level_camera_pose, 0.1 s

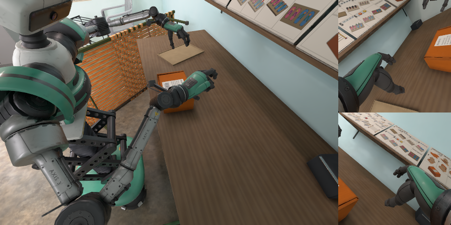R 121 376 459, 57 70 43, 56 -71 43, 84, tips 15 -3 124, 24 96 126, 6 96 125, -10 40 66, -22 39 60. L 46 403 881, 32 93 -20, -80 38 46, 83, tips 15 2 125, 24 -96 125, 7 -96 125, -10 -40 66, -22 -39 59. Base. Camera 1369, -3 75 66, 100 4 0
R530594365557570543556429543084t500500500i500500500m500500500r500500500l500500500 L511601470532593480420538546083t500500500i500500500m500500500r500500500l500500500 B500500500

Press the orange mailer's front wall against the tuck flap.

R531594365557570543556428542083t500501500 L512601470532593480420537546083
